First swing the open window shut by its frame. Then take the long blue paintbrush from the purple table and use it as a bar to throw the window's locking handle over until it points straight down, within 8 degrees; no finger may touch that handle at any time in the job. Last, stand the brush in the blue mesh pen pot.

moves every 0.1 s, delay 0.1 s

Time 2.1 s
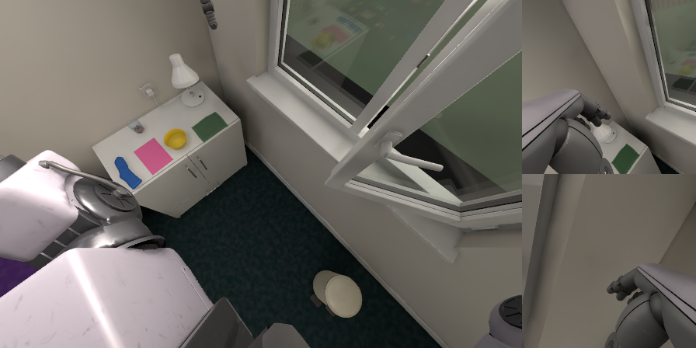C569 R654533227533593515589474462096t515488623i526605624m505606625r484606622l460602603e583568220 L473551349516598508531503405096t515512623i526395624m505394625r484394622l460398603e399498288 E549569

hold
E491497
E468489
E435478
E401466
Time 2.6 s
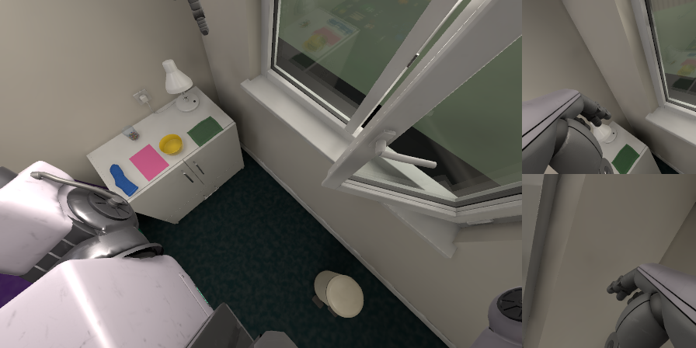C567 R654533237532593518591474468096t515488623i526605624m505606625r484606622l460602603e584568226 L465551347515598509537503407096t515512623i526395624m505394625r484394622l460398603e396498281 E545567

E376457
E364453
E367454
E385461
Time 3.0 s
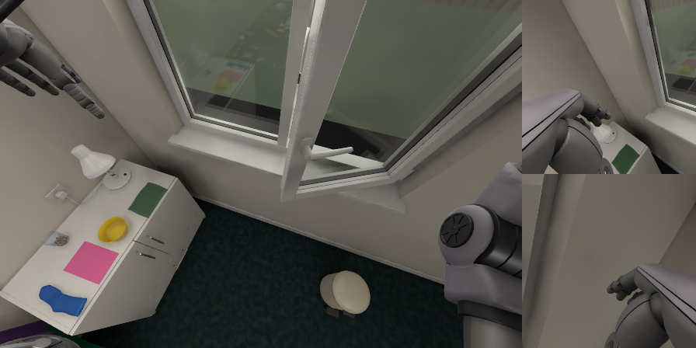C557 R632537310519593531595474517096t515488623i526605624m505606625r484606622l460602603e576571266 L413554314509598515578503437096t515512623i526395624m505394625r484394622l460398603e386501222 E515557

E414471
E449483
hold
hold
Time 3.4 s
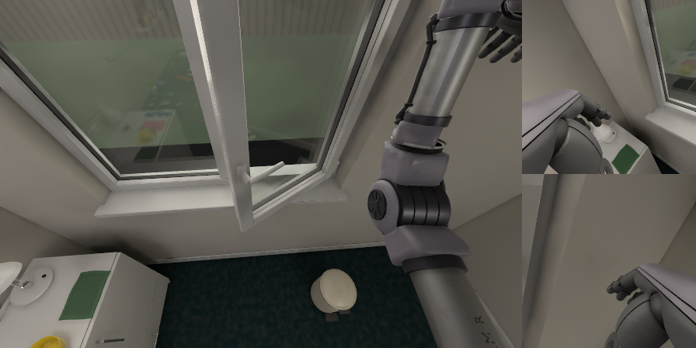C550 R595539351507593536583474549096t515488623i526605624m505606625r484606622l460602603e559574290 L390557277503598518595503469096t515512623i526395624m505394625r484394622l460398603e396504181 E495550

hold
hold
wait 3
R500503500e500503500 L500503500e500503500
R500508500e500508500 L500508500e500508500
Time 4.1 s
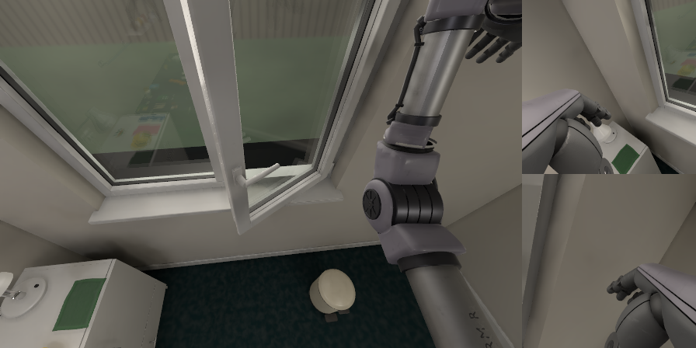C550 R593539352507593536582474551096t515488623i526605624m505606625r484606622l460602603e558574291 L389557276503598518595503470096t515512623i526395624m505394625r484394622l460398603e396504180 E494550

R500514500e500514500 L500514500e500514500
R500518500e500518500 L500518500e500519500
R500522500e500522500 L500522500e500521500
R500526500e500526500 L500526500e498523501
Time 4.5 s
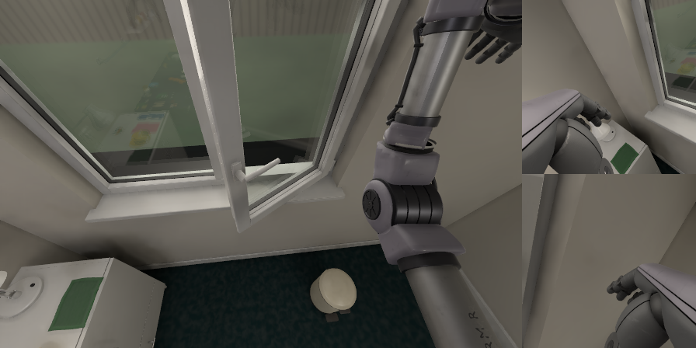C550 R593540352507593536582474551096t515488623i526605624m505606625r484606622l460602603e558573291 L389557276503598518595503470096t515512623i526395624m505394625r484394622l460398603e396503180 E494550

R500525500e500525500 L500525500e498522501
R500523500e500523500 L500523500e499521500
R500521500e500522500 L500522500e500521500
R500521500e500521500 L500522500e500521500
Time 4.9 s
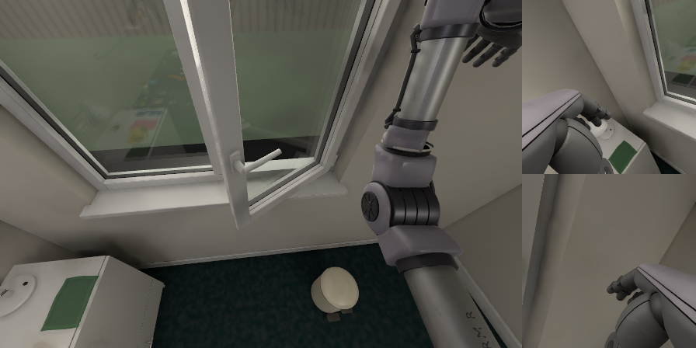C550 R593541352507593536582474551096t515488623i526605624m505606625r484606622l460602603e558575291 L389559276503598518595503470096t515512623i526395624m505394625r484394622l460398603e396503180 E494550

R500520500e500520500 L500520500e500521500
R500521500e500521500 L500520500e500521500
R500520500e500520500 L500519500e501521499
R500520500e500520500 L500520500e500521500
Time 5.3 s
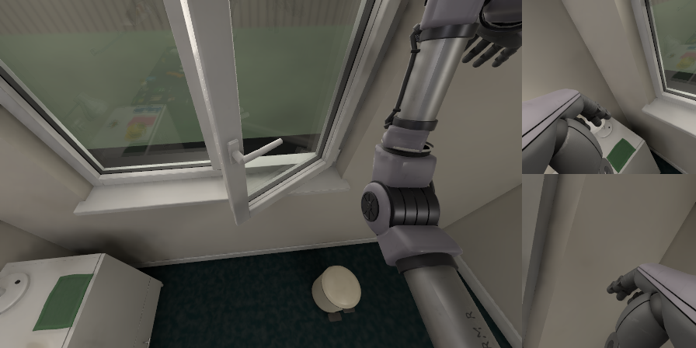C550 R593541352507593536582474551096t515488623i526605624m505606625r484606622l460602603e558575291 L389559276503598518595503470096t515512623i526395624m505394625r484394622l460398603e396503180 E494550

R500520500e500520500 L500520500e500521500
R500521500e500521500 L500521500e500521500
R500521500e500522500 L500522500e500522500
R500521500e500521500 L500521500e500521500
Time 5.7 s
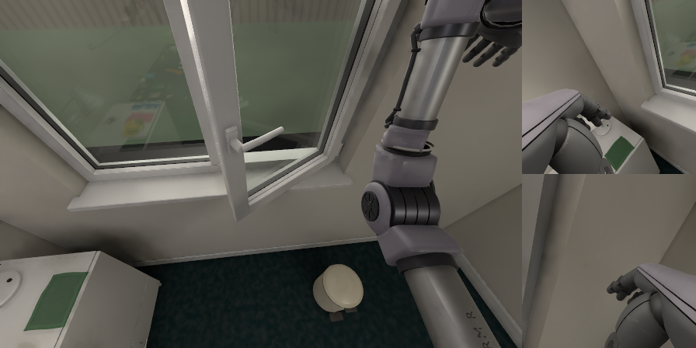C550 R593541352507593536582474551096t515488623i526605624m505606625r484606622l460602603e558575291 L389559276503598518595503470096t515512623i526395624m505394625r484394622l460398603e396503180 E494550

R500521500e500521500 L500521500e500521500
R500522500e500522500 L500521500e500521500
R500520500e500520500 L500520500e500521500
R500520500e500520500 L500521500e500521500
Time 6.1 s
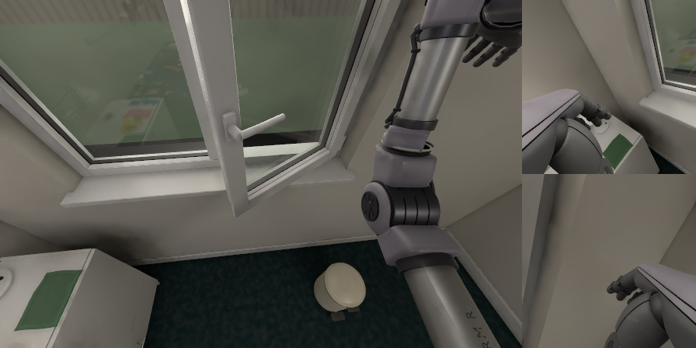C550 R593541352507593536582474551096t515488623i526605624m505606625r484606622l460602603e558576291 L389559276503598518595503470096t515512623i526395624m505394625r484394622l460398603e396504180 E494550

R500520500e500520500 L500521500e500521500
R500521500e500521500 L500521500e500521500
R500519500e500519500 L500518500e501521499
R500515500e499515500 L500514500e503519499
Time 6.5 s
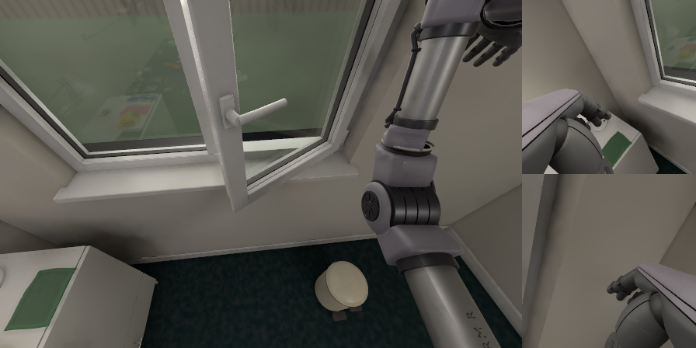C550 R593541352507593536582474551096t515488623i526605624m505606625r484606622l460602603e558576291 L389559276503598518595503470096t515512623i526395624m505394625r484394622l460398603e396504180 E494550

R500510500 L500510500e502513499
Le501506500
L500501500
hold
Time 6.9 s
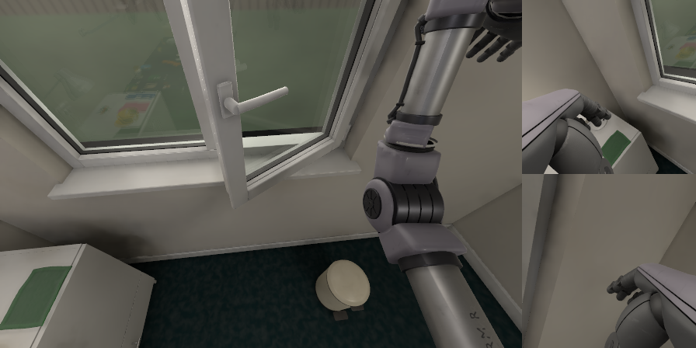C550 R593539352507593536582474551096t515488623i526605624m505606625r484606622l460602603e558574291 L389557276503598518595503470096t515512623i526395624m505394625r484394622l460398603e397504180 E494550

hold
hold
R497514506500497498500
R494528513500493495500
R491540519500491493500
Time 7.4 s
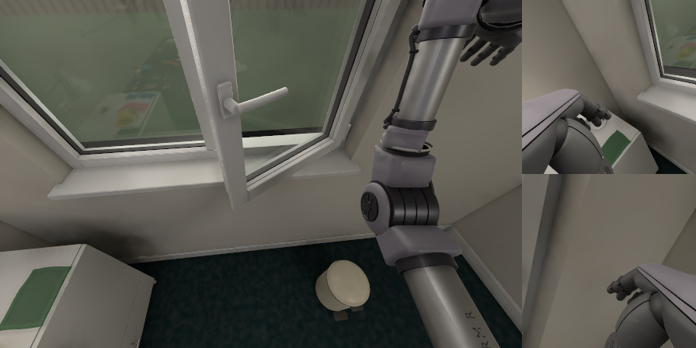C550 R592543354508593536580473553096t515488623i526605624m505606625r484606622l460602603e558576291 L389557276503598518595503470096t515512623i526395624m505394625r484394622l460398603e396504180 E494550

R491546522500489492500
R489550521500488492500
R488551517501488492500
R487552515501488493500
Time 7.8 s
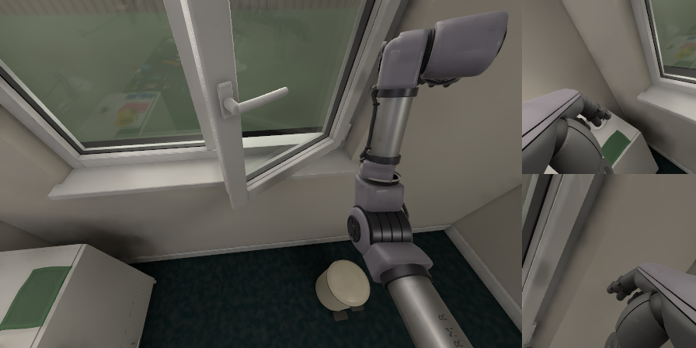C550 R588562363512592538567464565096t515488623i526605624m505606625r484606622l460602603e557594289 L389557276503598518595503470096t515512623i526395624m505394625r484394622l460398603e396504180 E494550

R487553513501488493500
R487552508502488493500
R486553504502488494500
R485553500502488495500
